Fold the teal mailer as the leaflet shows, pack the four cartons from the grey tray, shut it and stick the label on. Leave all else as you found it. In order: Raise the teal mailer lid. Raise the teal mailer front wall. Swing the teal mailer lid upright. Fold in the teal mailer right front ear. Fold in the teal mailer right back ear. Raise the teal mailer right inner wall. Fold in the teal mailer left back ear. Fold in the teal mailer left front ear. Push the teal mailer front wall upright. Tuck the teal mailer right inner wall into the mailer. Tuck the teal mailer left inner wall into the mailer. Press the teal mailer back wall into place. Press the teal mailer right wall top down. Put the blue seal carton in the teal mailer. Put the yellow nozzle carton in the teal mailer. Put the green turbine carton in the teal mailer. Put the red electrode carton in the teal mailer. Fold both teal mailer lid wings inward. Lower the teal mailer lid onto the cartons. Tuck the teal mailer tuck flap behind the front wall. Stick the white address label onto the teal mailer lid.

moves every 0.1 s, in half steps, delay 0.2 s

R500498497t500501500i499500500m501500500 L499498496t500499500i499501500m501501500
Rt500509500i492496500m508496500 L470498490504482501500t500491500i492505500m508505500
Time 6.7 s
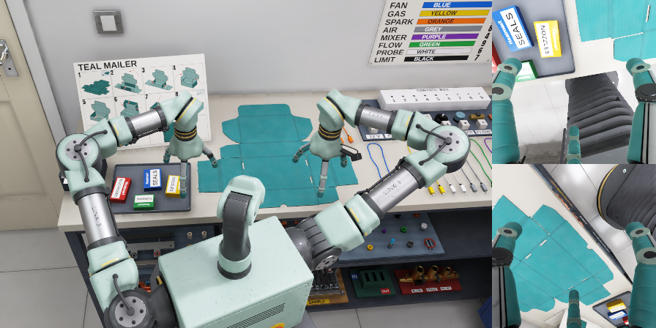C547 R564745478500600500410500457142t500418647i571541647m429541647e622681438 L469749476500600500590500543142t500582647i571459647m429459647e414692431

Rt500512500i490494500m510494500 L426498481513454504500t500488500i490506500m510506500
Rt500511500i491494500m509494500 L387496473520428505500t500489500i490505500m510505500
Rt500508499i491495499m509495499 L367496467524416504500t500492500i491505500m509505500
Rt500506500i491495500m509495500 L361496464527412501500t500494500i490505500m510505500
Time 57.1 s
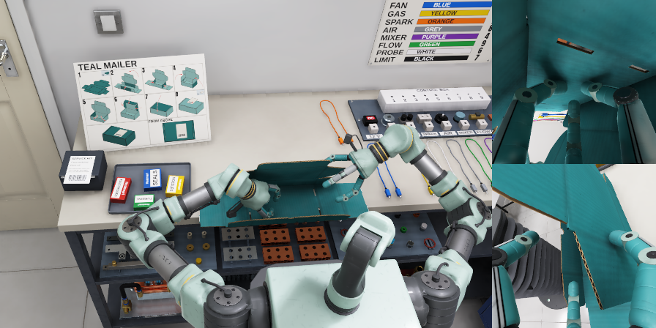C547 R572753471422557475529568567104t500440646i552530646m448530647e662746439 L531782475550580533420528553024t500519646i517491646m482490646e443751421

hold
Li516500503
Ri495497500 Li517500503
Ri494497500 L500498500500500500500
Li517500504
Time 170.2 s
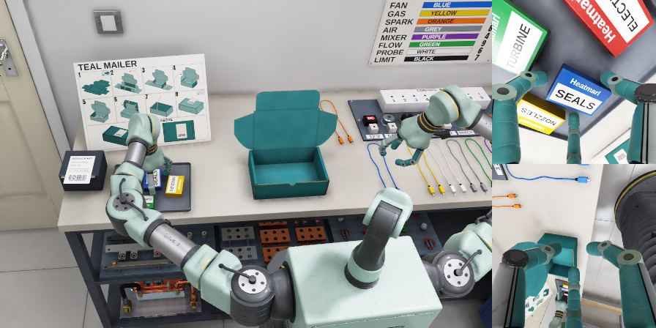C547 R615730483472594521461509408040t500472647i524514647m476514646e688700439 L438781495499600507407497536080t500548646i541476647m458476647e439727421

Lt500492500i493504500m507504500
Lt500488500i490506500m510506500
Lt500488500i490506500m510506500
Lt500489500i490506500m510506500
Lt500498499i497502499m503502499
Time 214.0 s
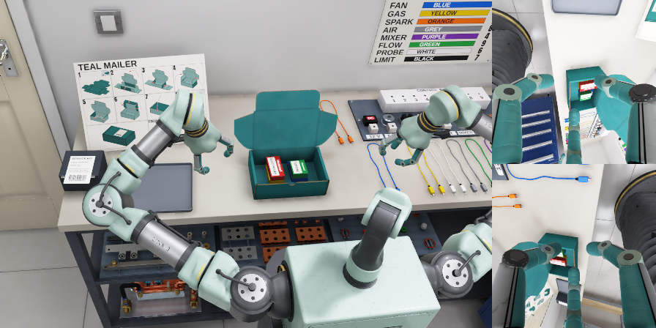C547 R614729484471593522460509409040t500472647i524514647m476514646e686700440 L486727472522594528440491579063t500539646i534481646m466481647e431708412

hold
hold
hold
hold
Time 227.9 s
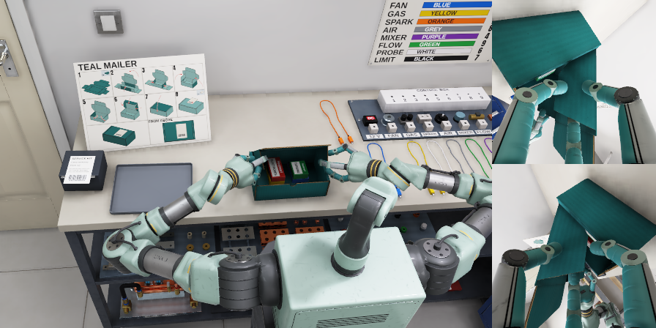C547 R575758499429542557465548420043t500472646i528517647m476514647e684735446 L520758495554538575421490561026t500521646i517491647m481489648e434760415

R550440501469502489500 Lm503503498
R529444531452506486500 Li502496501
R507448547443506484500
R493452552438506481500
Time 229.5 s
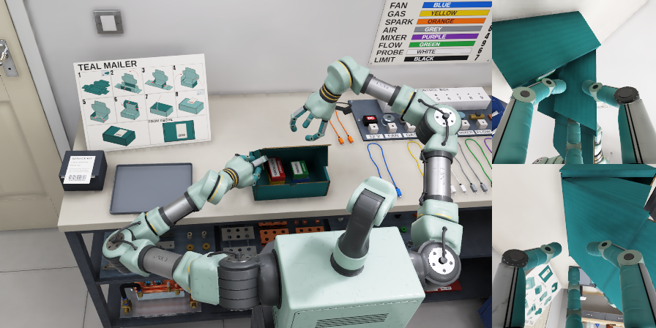C547 R552740516467594506462492408040t500472646i524514647m476514647e632694472 L520758495553538575421490561027t500521646i519490647m481489646e434760415

R480538466e487510504 Li500495500m504504498
R498528470
Li499496501m504505499
R503506489
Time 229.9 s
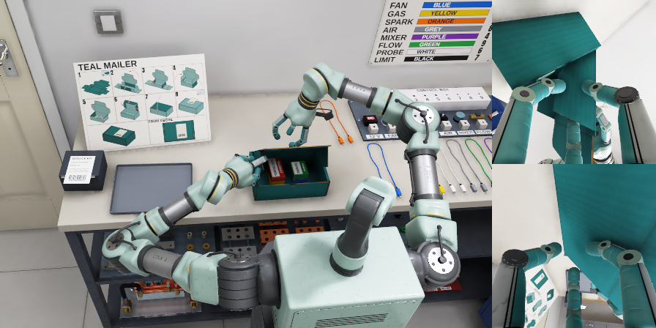C547 R542746512472596505461494408039t500472646i523513646m476514647e620695474 L520758495553538575421490561028t500521646i520489647m482488646e434760415

Li496498500m502505499
R501502496i502503501 Li495499499
Ri503503501 Lm501504499
R503500497 L501496499503504503500t500505500i499497499m497501499
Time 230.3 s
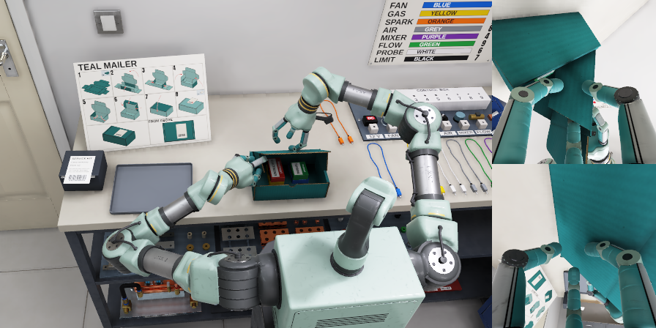C547 R542748511472596505461494408038t500472646i523513646m476514647e621695474 L520758495553538575421490561029t500521646i521487648m483490647e434760415

L501496496510512515500t500507500i501496498m494499499
Ri504503501 L500496492519522530500i502496498m493498499
L501496487524528541500i502497499m495497500e479454499
L501496487526532545500i502498500m497497501e480452500
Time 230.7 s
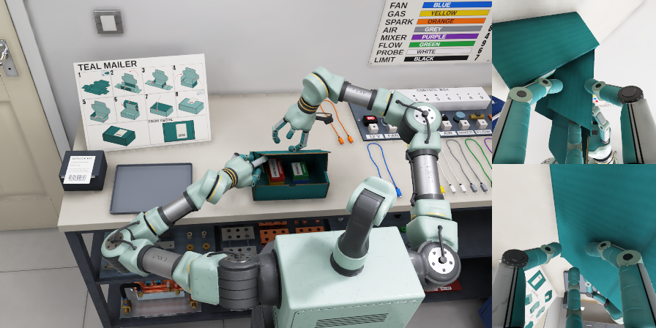C547 R542748511472596505461493408039t500472646i523514646m476514647e621695474 L519758495554538575424484563035t500527646i522485647m479490646e433760415

L501496487527534546500m499498501e480450500
L496492482526532542500
L476468459519522530500i501500500
R503500497 L457448438504512516500i501500501
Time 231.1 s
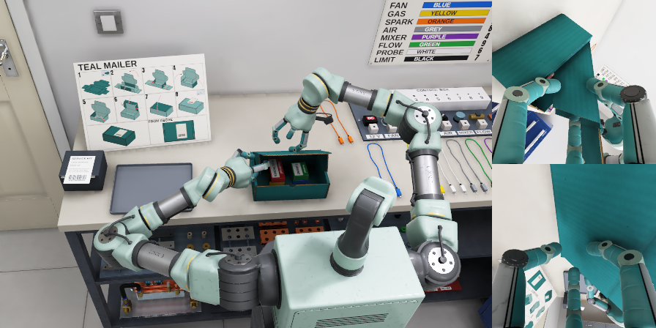C547 R542748511472596505461493408040t500472646i525515647m476514647e621695474 L519758493557542570444457571041t500528646i524484646m475487647e430752414

R504504490501502501500i502500500 L444446428480504511500i500501501m501499500
R503512483 L446458433459498513500i500502500
R504518479500504500500 L460474441445496516500
R505520477500504500500 L475484445437494519500
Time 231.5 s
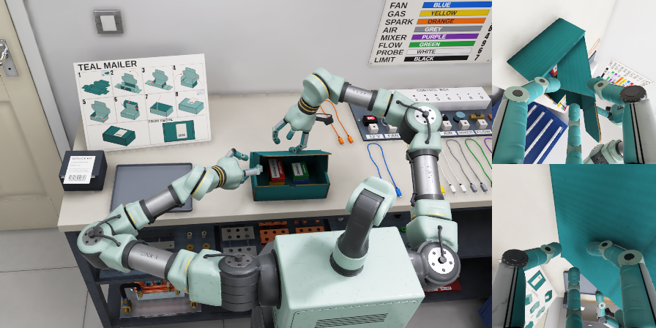C547 R542748510472596505461494408040t500472646i525514647m476514647e621695474 L512751484557548566455452575041t500528646i525484647m476486647e423742407

R505522477500504500500 L488492446435494523500
R505524474500504500500 L501496445441498526500
R505528477 L521502447456506527500
R504528479i503503502 L542508452473516527500
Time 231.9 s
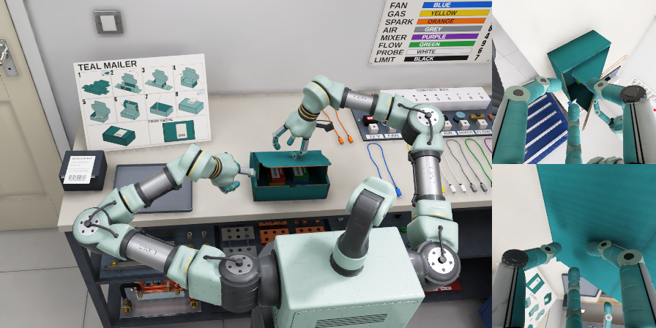C547 R543752507472596506459494409039t500472646i524513646m476514647e623696474 L507750475549574547456475586040t500528646i524486646m476486647e423731410

R503530483 L556512454486522528500
R503528483 L563514458490524527500
R503524489i504504502 L568510468493522524500
R501520490 L572508481495518520500
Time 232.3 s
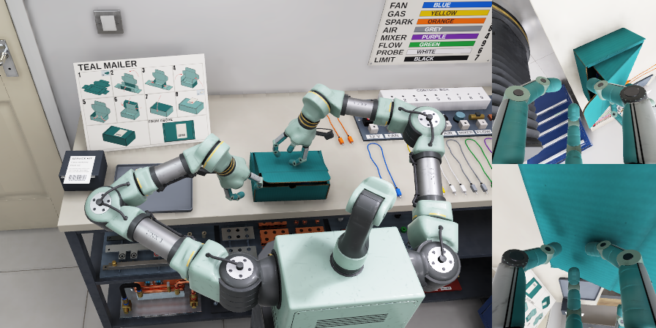C547 R543757504472596506458494409039t500472646i523513646m476514647e625699475 L513752466539587530467483593040t500528646i524486646m476486647e428724421

R501516493 L576504494497514517500
R503512494 L578502501497510514500
R503510494i505505502 L578502504499508513500
R501508496 L576502505499508513500
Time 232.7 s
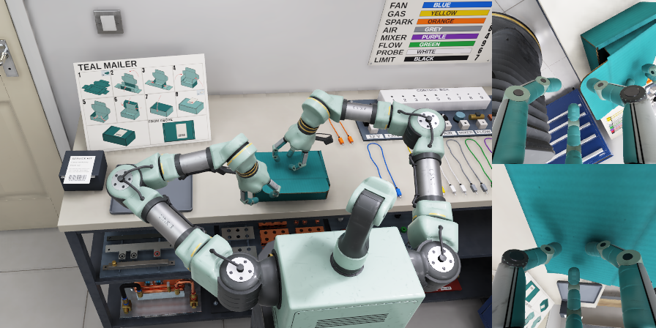C547 R543760503472596506458494409039t500472646i523513646m476514647e626701475 L524754463531592524478482596040t500528646i524486646m476486647e439720435

R501508496 L576502505499508513500
R501508496 L578502504499508513500
R501510496i505504502 L578502504497508511500
R501510496 L575504504497508511500
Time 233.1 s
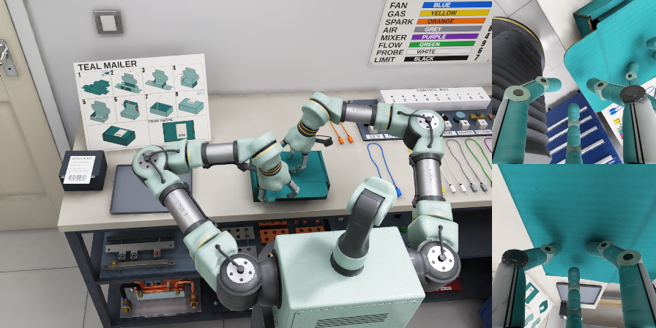C547 R543762502472596506458494409039t500472646i523514647m476514647e626702476 L537755464525594521484482597040t500528646i524486646m476486647e452716447

L559516502499506510500
R501504496i505503501 L540530500501504507500
L521542498504502504500
R500502497 L510550496504500501500
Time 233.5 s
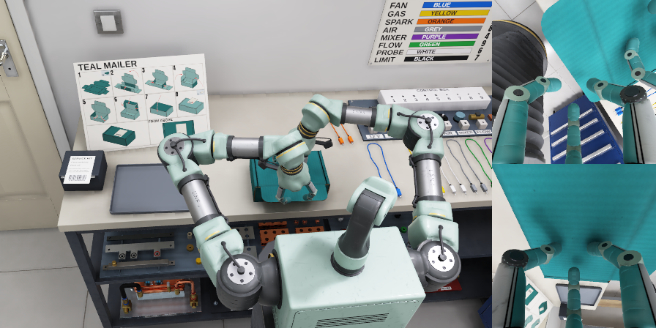C547 R543763502472596506458494409040t500472646i524515647m476514647e626703476 L548757465520596519489483598040t500528646i524486646m476486647e467712456

Ri506502502 L503554494506500500500
L500554497508500500500
L500554503516498501500
L499552510520498503500
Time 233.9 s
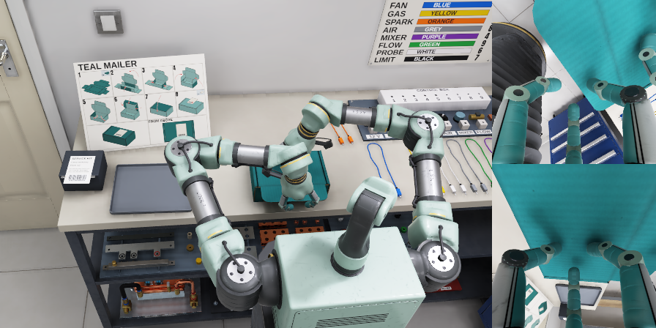C547 R543764502472596506458494409040t500472646i524515646m476514647e626703476 L550765465519596522490480597040t500528646i524486646m476486647e470716458

Ri506501502 L499550516523498503500
Ri507502502 L499550521520498503500
L499546527520498503500t500502502
R500500500i507502502 L499536518514498503500
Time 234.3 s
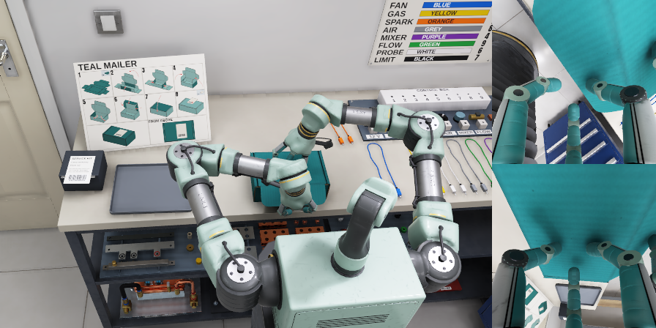C547 R543763502472596506458494409039t500472646i523514646m476514647e626703476 L550773467518593533489468594039t500527645i524486646m476486647e471720458

R501494501e499504501 L501514473499498501500e506504503
R500484503i508502502e499494499 L505490426480500500500t500509504e511494506
R500466508e499494499 L512460397467502502500t500510504e524476510
R499452510e494476494 L515440394466502503500
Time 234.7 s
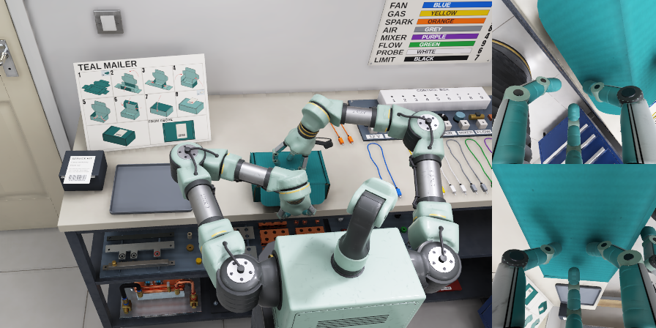C547 R543763502472596506458493409040t500472646i524514647m476514647e626703476 L550777467516591539489463592038t500524646i524486646m476486647e472722459

R499456507i497499499e494478494 L511448424476502504500
Ri495498499e493482496 L507468456t500498499
Ri494498499 Lt500497498
Ri495499499 L500494494497500500500t500497498
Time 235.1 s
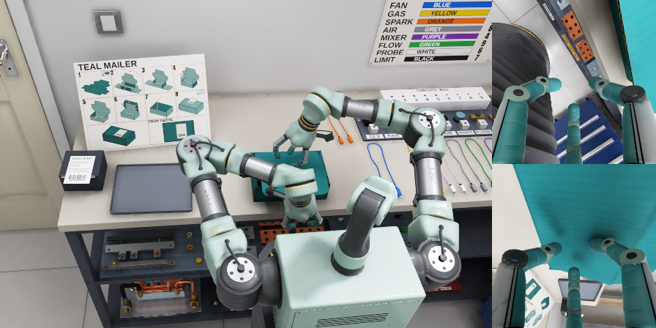C547 R543757503472596506458493409043t500472646i529515647m476514647e625700475 L552770452515596524490478597043t500532649i524486646m476486647e477718461

Ri498500499
Rt500499500m499501500 Lt500499500
R499478510501496501500t500491500i508505500m492505500 L501478501496500499500
R496450530503490503500t500482500i516509500m485509500 L504446507487498499500
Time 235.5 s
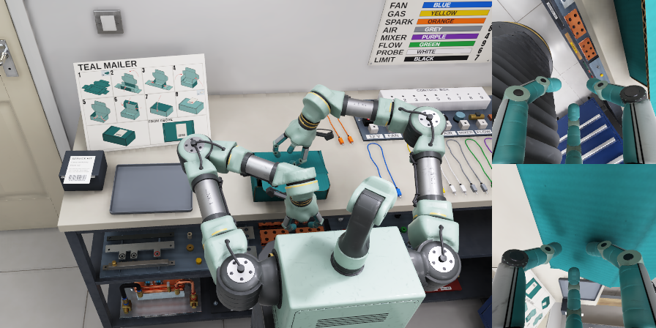C547 R543757504472596506458493409039t500472646i524514646m476514647e625699475 L552769451515596522490479597040t500528646i524486646m476486647e478717461

R493444541507478510500t500478500i520512500m480511500 L504436510487498499500
R490460541511462517500t500484500 L503450508490498499500
R490484535517450522500i509505500 L501474504
R490496533520446525500 L501488504
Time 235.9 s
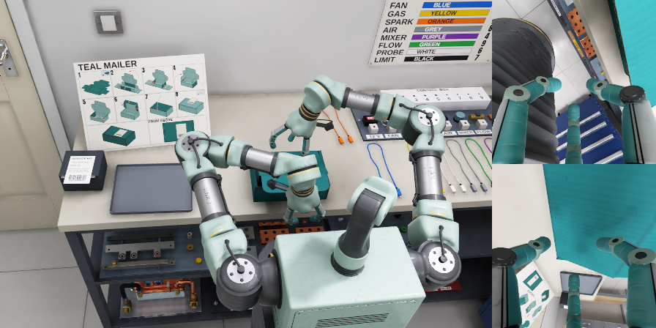C547 R542750509469595506465494406076t500453647i539523647m460523647e624697475 L552762452516597517490485598040t500528647i524486646m476486647e477714460

R489500531523444525500 L501492501
R488500530524446527500 L499492501
R488500530529446528500
R486500531531448528500 L499494501
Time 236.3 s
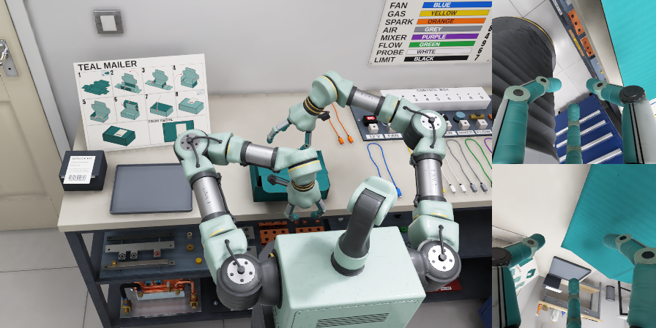C547 R540749514454589504496503400088t500448647i545526647m455526647e627702476 L552760453516598515489486598040t500528647i524486646m476486647e476712460

R486500531534448528500 L501494501
R488500530536450527500 L501492501
R488506527536454527500 L501492501
R485512524533460524500 L499494501
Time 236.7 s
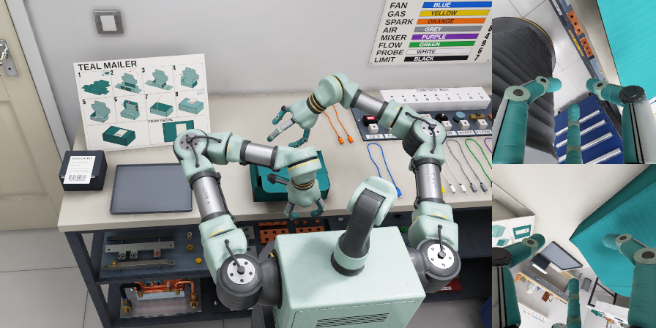C547 R537749520440580503525522406088t500448647i545526647m455526647e629710477 L552759453516598515489486598040t500528647i524486646m476486647e476712460

R482530516526470520500
R477548500 L499496499
R479558487509492506500
R483552475
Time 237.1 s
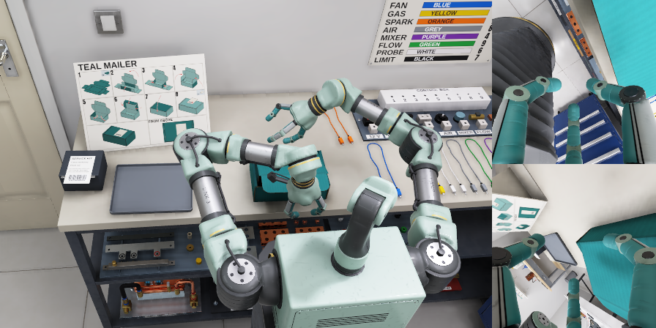C547 R535752524430571502540541418088t500448647i545526647m455526647e629718478 L552758454516598516489486598040t500528647i524486646m476486647e476711460

R491536475
hold
hold
hold
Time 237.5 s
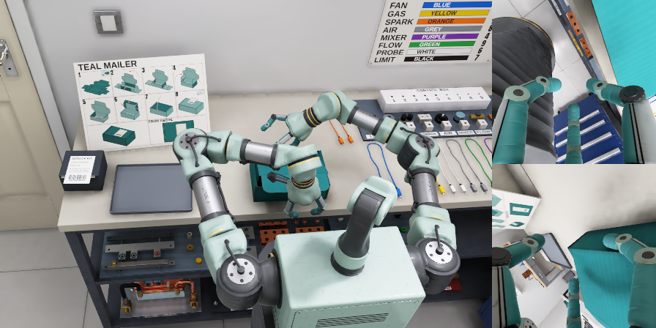C547 R532761521429570502541544420088t500448647i545526647m455526647e630725478 L552758454516598516489486598040t500528647i524486646m476486647e476711460

hold
hold
L500518503
L499536507500502500500
L499546516
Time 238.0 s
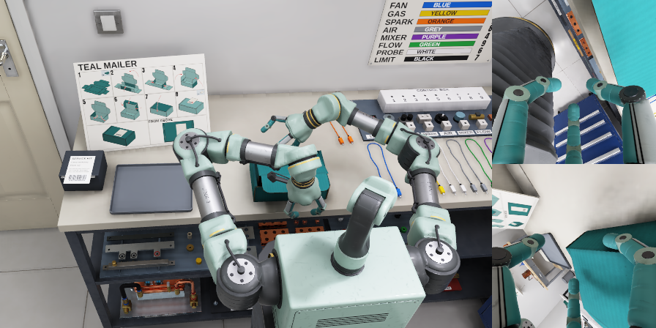C547 R532761521429570502541544420088t500448647i545526647m455526647e630725478 L552758454516598516489486598040t500528647i524486646m476486647e476711460

R500498497500502500500i500501500 L497540525
L498524540497500500500
L496510550493500499500
L495504557483502497500
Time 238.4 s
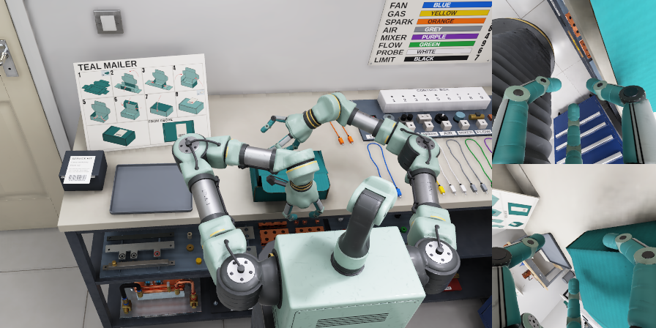C547 R532761521429570502541544420088t500448647i545526647m455526647e630725478 L552765457516598515490486599040t500528647i524486646m476486647e475716460

R500498494500500500500i498504500 L493502561475502497500t500503501
Ri498505500 L496502564467502496500t500505501
L499500561467502496500t500507501
Ri497506500 L502500544476502496500t500507501
